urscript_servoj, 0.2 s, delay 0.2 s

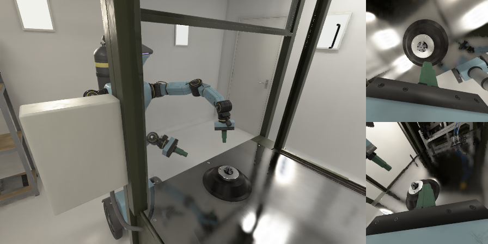R joints 39 9 -58 95 -5 -44 -121, 555 93 244, 81 52 -27, 46 -85 -26, 0. L joints 106 29 -123 51 -67 71 -29, 634 325 299, 17 2 -99, -70 -70 -14, 0. Torso joints 375. Camera 1213 -469 841, -71 57 -42, 61 79 4
servoj([0.6830, 0.1600, -1.0128, 1.6595, -0.0861, -0.7690, -2.1135]) # right
rq_move(255) # right
servoj([1.8539, 0.5102, -2.1462, 0.8947, -1.1720, 1.2454, -0.5080]) # left
rq_move(255) # left
set_torso([0.375])

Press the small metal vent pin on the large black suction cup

servoj([0.6898, 0.1609, -1.0130, 1.6668, -0.0788, -0.7787, -2.1152]) # right
servoj([1.8614, 0.5096, -2.1474, 0.8931, -1.1686, 1.2522, -0.5098]) # left
set_torso([0.333])
